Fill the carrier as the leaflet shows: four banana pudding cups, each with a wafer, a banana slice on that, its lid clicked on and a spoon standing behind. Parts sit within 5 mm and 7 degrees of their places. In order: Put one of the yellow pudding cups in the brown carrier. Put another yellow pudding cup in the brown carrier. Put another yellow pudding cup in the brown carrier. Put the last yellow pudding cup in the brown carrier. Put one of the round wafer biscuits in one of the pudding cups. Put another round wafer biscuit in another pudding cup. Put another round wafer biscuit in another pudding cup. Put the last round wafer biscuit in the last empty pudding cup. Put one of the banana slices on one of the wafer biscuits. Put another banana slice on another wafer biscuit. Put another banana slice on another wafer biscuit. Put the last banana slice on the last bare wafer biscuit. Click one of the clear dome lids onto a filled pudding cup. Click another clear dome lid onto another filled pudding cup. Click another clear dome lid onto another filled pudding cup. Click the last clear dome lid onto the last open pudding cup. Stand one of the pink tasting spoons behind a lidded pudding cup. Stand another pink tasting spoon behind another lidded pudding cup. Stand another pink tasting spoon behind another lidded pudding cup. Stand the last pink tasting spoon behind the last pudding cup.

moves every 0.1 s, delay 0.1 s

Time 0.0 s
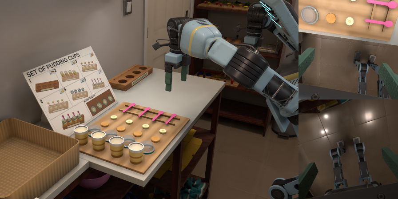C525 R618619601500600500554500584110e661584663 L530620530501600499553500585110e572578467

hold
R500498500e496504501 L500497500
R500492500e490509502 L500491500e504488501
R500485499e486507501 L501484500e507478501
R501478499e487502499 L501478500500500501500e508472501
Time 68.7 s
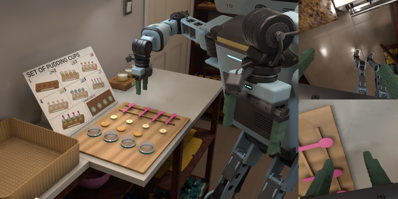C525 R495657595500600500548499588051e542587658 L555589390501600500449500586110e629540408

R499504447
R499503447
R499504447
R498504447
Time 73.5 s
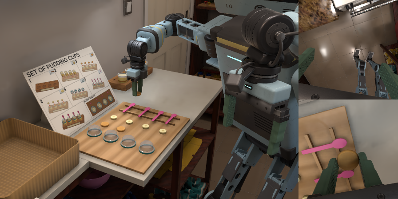C525 R490657599500600500548500588036e540588657 L555589390501600500449500586110e629540408

R498496554e534491512
R499496555e531490509
R499496554e528492507
R499495554501500500500e524493505
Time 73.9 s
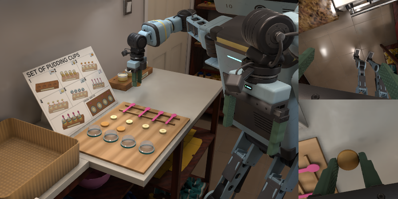C525 R489655623500600500548500588036e554584662 L555589390501600500449500586110e629540408

R499496554e520495504
R499496554e517498503
R499495554
R499496554
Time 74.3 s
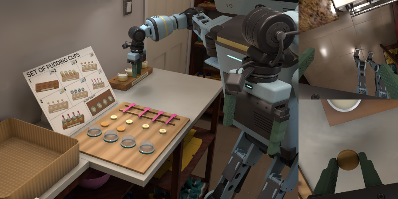C525 R488653647500600500548500588036e562582663 L555589390501600500449500586110e629540408

R498495554
R499495555
R499496554500500499500
R499496553e492505499
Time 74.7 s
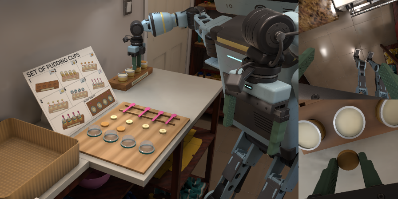C525 R486652668500600500548500588036e563582663 L555589390501600500449500586110e629540408

R499496551e490507499
R498496546e487505498
R499497533e489503498
R499499520e491505499
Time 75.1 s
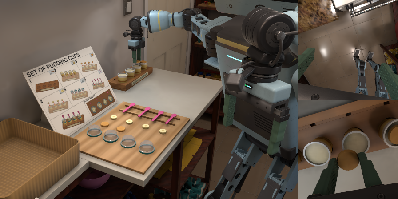C525 R485650689500600499548500588036e558584663 L555589390501600500449500586110e629540408

R499499509e496502499
hold
R500500500
hold
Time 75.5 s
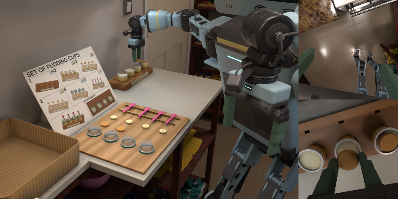C525 R485650692500600500548500588036e556585662 L555589390501600500449500586110e629540408

R500501500
R500505499
R500509499
R500514499
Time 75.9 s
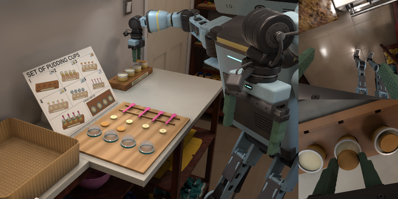C525 R485651692500600500548500588036e556585662 L555589390501600500449500586110e629540408

R500516499
R501514500
R501509500
R500504500
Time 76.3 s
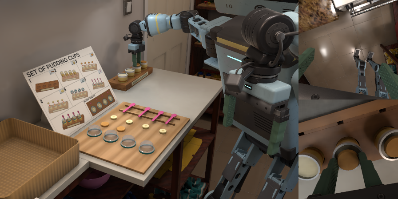C525 R485658692500600500548500588036e555586662 L555589390501600500449500586110e629540408

hold
hold
R500500500500500500510
R500500500500500500508
hold
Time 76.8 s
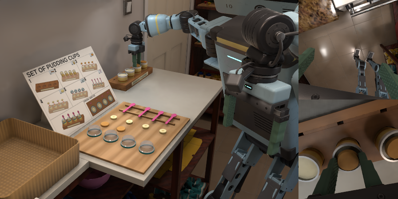C525 R485658692500600500548500588044e555586662 L555589390501600500449500586110e629540408

hold
R500498500
R500492500
R500487497500500500507
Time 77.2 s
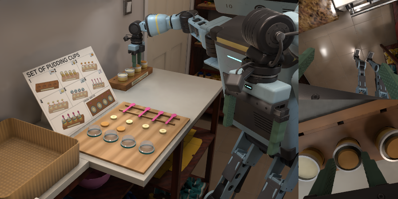C525 R485657692500600500548500588044e555586662 L555589390501600500449500586110e629540408

R499484486
R498485472
R496493459
R496501450
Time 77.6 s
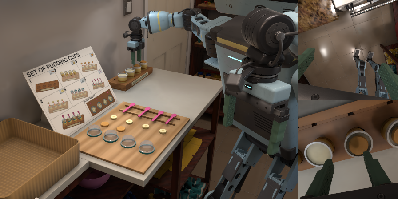C525 R485651683500600500548500588051e558584662 L555589390501600500449500586110e629540408

R495504445e505500501
R496505444
R496505444
R496505445
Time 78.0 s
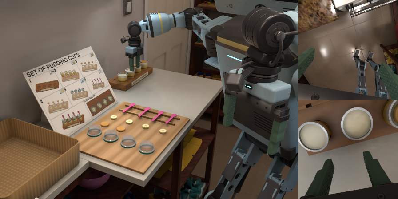C525 R484653656500600501548499588051e559583663 L555589390501600500449500586110e629540408

R495505445
R495505445
R496505445500500501500e481509496
R496504445
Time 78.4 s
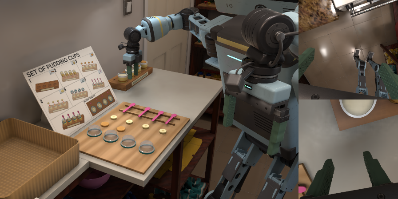C525 R483655632500600501548499588051e552584661 L555589390501600500449500586110e629540408

R495504445
R495505444
R496505444
R496505445
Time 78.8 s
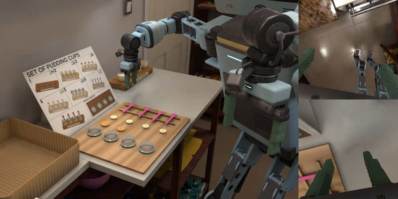C525 R482656611500600501548499588051e543587658 L555589390501600500449500586110e629540408

R496505445499500500500
R495505445
R496504445
R496505445
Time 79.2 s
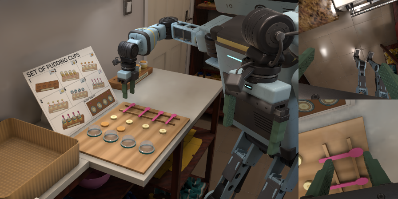C525 R480658584500600500548500588051e524594647 L555589390501600500449500586110e629540408

R496505445
R495504444e465511465
R495504444
R495504445
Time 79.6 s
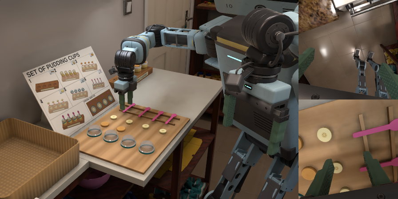C525 R479660562500600501548499588051e512599635 L555589390501600500449500586110e629540408

R497505448
R497504453
R497503465
R498502479
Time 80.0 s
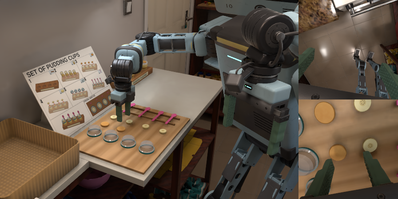C525 R478662539501600501548499588051e499604613 L555589390501600500449500586110e629540408

R499501491
hold
R500500500
hold
R500501500
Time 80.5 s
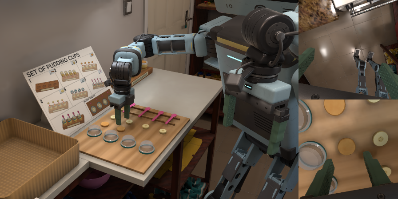C525 R478662537500600501548499588051e498605611 L555589390501600500449500586110e629540408

R498504501
R496509503
R496517503
R496522503
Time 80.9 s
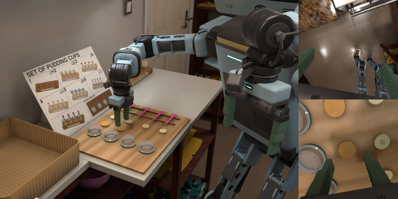C525 R477666537500600500548499588051e499606611 L555589390501600500449500586110e629540408

R497519501e501505500
R499513500e500501499
R500506500
R500502500
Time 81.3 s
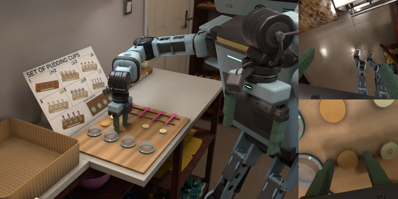C525 R476672538500600501548499588051e499608611 L555589390501600500449500586110e629540408

hold
R500500500500500500482
hold
hold
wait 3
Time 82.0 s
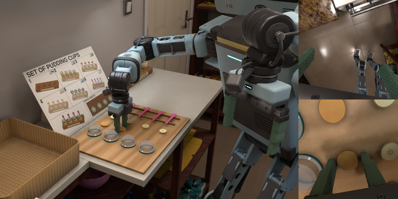C525 R476672538500600500548499588036e499608611 L555589390501600500449500586110e629540408

hold
R500500500500500500495
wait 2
R500493500
R500485503
R500477513
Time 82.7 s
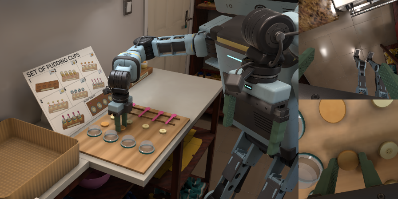C525 R476670538500600500548499588036e499607611 L555589390501600500449500586110e629540408

R500474525
R501480539
R501489549
R502494553
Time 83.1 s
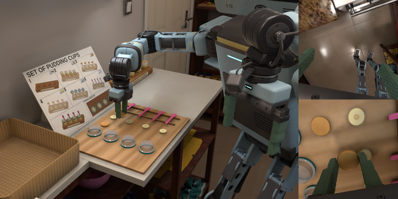C525 R476661551500600500548500588036e503603621 L555589390501600500449500586110e629540408

R501494553
R502495553
R502496553
R501495553
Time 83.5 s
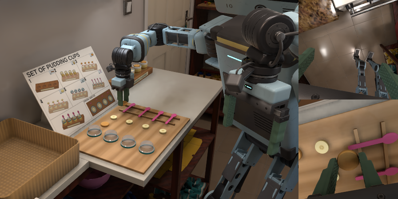C525 R476659577500600500548500588036e518596642 L555589390501600500449500586110e629540408

R501495552
R502495553
R502495553
R501495553e529491517
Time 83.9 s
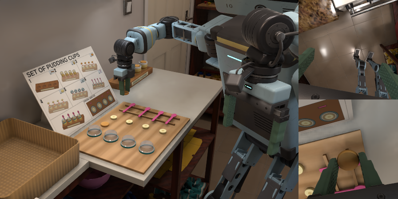C525 R476657601500600500548500588036e532590653 L555589390501600500449500586110e629540408

R501495553
R501495553
R502495553
R502495553
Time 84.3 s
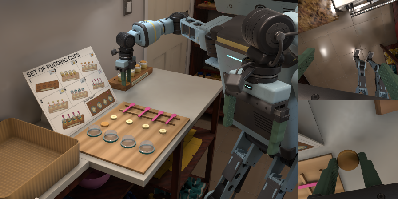C525 R476655624500600500548500588036e544587658 L555589390501600500449500586110e629540408

R502495553501500499500
R501495553
R501495553e514500504
R502495553
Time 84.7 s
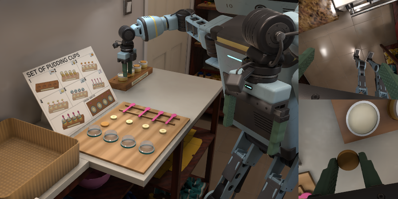C525 R476653647501600500548500588036e550585661 L555589390501600500449500586110e629540408

R502495552
R501495549
R501496544
R501497533
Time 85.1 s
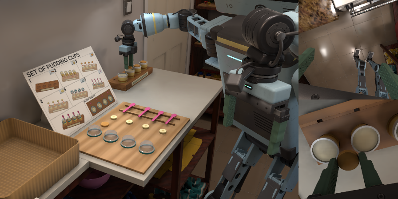C525 R476651667500600500548500588036e552584661 L555589390501600500449500586110e629540408

R500498520
R500499509
hold
hold
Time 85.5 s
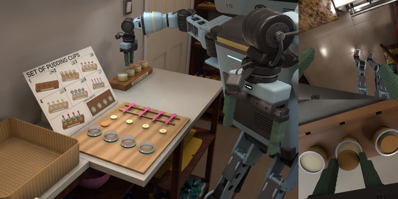C525 R476650674500600500548500588036e551585661 L555589390501600500449500586110e629540408

hold
R501504500
R502509500
R502514500
R502517500
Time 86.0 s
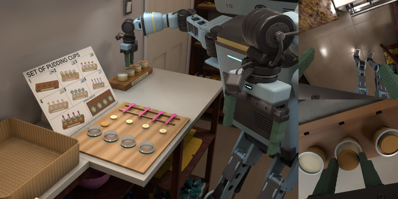C525 R476653674500600500548499588036e551585661 L555589390501600500449500586110e629540408

R501514500
R500508500
R500504500
hold
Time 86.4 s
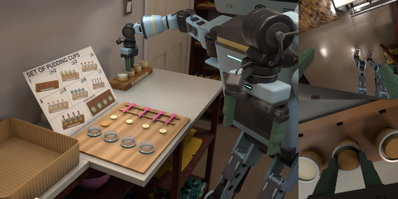C525 R477658674500600501548499588036e551585661 L555589390501600500449500586110e629540408

hold
hold
R500501500500500500510
R500501500500500500508
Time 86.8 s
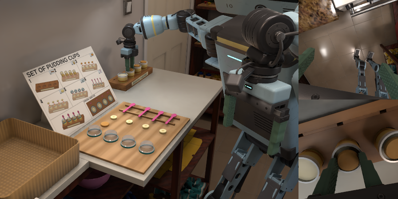C525 R477658674500600500548500588037e551585661 L555589390501600500449500586110e629540408

hold
hold
R500497500
R500490499
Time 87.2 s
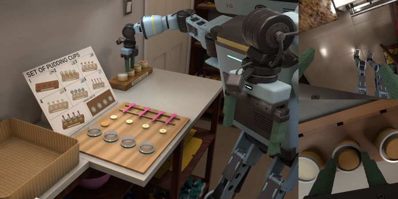C525 R477657674500600500548500588044e551585661 L555589390501600500449500586110e629540408

R500484492500500500507
R500483480e506501502
R500489466e505502502
R499498454e502498500
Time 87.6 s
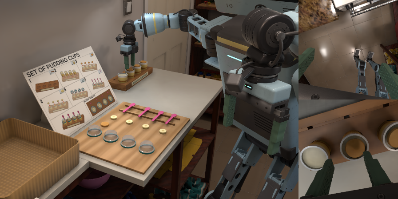C525 R477651668500600500548500588051e553585661 L555589390501600500449500586110e629540408

R499504447e498498499
R498505444e493501498
R497505445e488502497
R497506445e485504496
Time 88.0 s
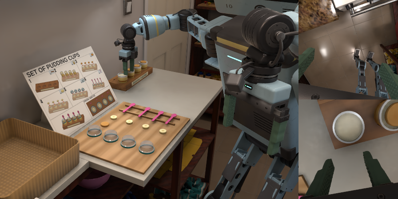C525 R477653645500600501548499588051e552584661 L555589390501600500449500586110e629540408

R496506445
R495506445
R493505445
R492505446
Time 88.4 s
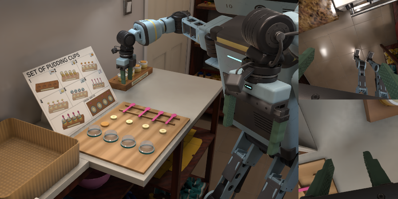C525 R476655621501600501548499588051e544587658 L555589390501600500449500586110e629540408

R492505446
R491505445
R490506446
R488506446499500501500
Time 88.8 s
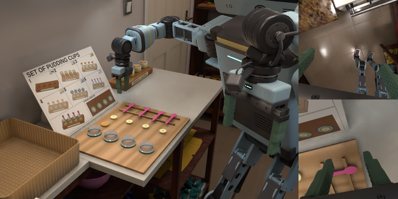C525 R473657597501600501548499588051e529591651 L555589390501600500449500586110e629540408

R487506447
R487505447e465511467
R486505446
R485505447
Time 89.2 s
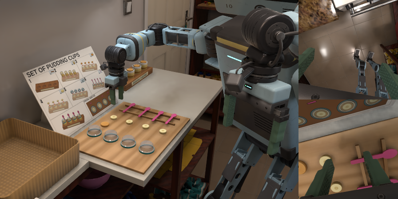C525 R467659570500600500548500588051e511599634 L555589390501600500449500586110e629540408

R485506449
R485505452
R488504460
R492503473
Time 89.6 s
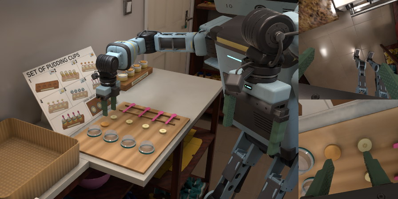C525 R462661551501600500548500588051e502602620 L555589390501600500449500586110e629540408

R495502486
hold
hold
R500500500
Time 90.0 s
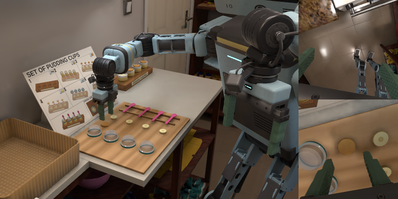C525 R460662546500600500548500588051e499604613 L555589390501600500449500586110e629540408

hold
hold
R498504501
R496510502
R495517502
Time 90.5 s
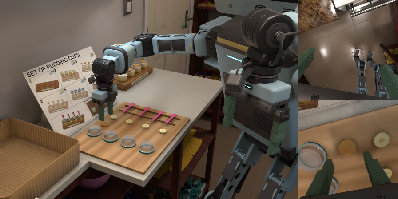C525 R459663546500600500548500588051e499604613 L555589390501600500449500586110e629540408

R496522502e500504497
R497519502
R499513501
hold
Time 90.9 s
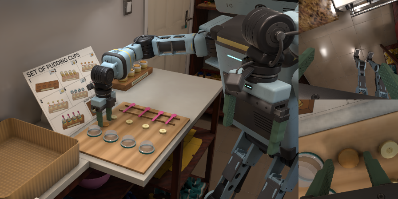C525 R458672547500600500548500588051e499607611 L555589390501600500449500586110e629540408

hold
hold
R500500500500500500482
hold
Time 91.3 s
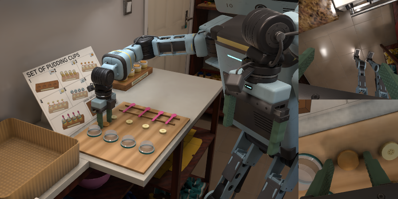C525 R458672547500600500548500588044e499607611 L555589390501600500449500586110e629540408

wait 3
R500500500500500500496
hold
hold
R500494500
R501486502
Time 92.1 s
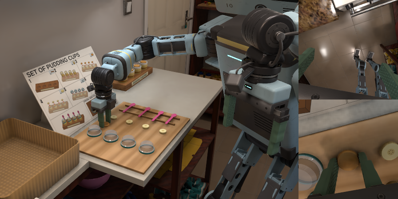C525 R458672547500600500548500588036e499607611 L555589390501600500449500586110e629540408

R505476511
R511473523
R517479535
R520488544
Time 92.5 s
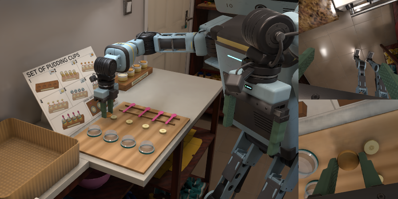C525 R461662554500600500548500588036e501603618 L555589390501600500449500586110e629540408

R521493549
R520494549
R518494550
R515494551
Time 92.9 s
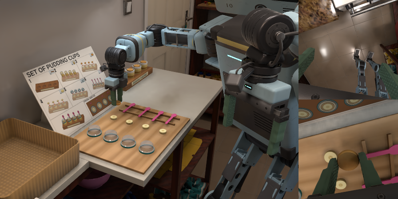C525 R469659575500600500548500588036e513598636 L555589390501600500449500586110e629540408

R513494552
R511494552
R508494552
R505494553e530491518
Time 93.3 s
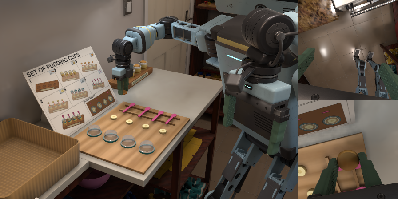C525 R474656601500600500548500588036e531590652 L555589390501600500449500586110e629540408

R502494553
R500494553
R498494553501500499500
R496495553
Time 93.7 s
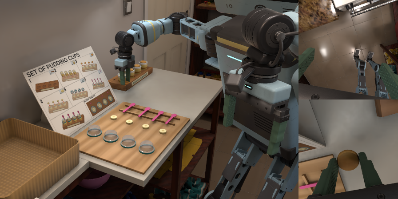C525 R474654621500600499548500588036e541588657 L555589390501600500449500586110e629540408

R493495552
R491494552
R490494549
R490495544
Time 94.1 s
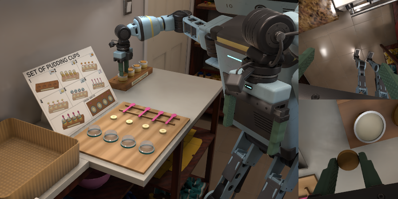C525 R470651647501600500548500588036e545586659 L555589390501600500449500586110e629540408

R492497532
R495498519
R498499508e499504500
hold
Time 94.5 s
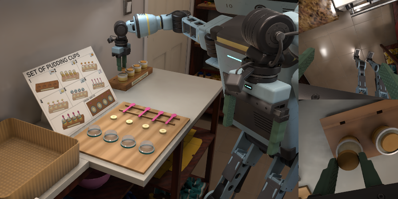C525 R467650656501600500548500588036e544586658 L555589390501600500449500586110e629540408

hold
hold
R501504500
R502509499
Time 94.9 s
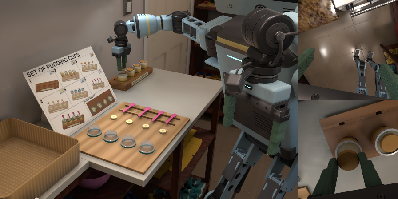C525 R467651656500600500548500588036e544587658 L555589390501600500449500586110e629540408

R502513499
R502515500
R501513500
R500509500
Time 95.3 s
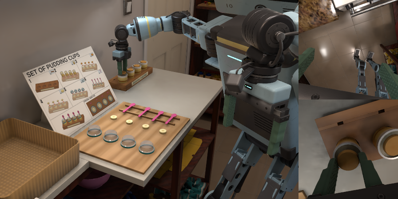C525 R468656656501600500548499588036e544587658 L555589390501600500449500586110e629540408

hold
hold
R500501500500500500510
R500501500500500500508
